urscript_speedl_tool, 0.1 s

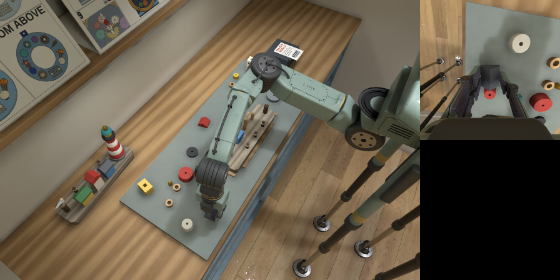R 2 915 365, 0 100 0, -91 0 42, 37. Base. Camera 977, 0 82 57, 100 1 0

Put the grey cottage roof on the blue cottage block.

speedl(in_tool([-0.055, 0.005, -0.216, -0.01, 0.02, 0.06]), a=5)
rq_move(202)
set_base([0.000, 0.000, 0.00])
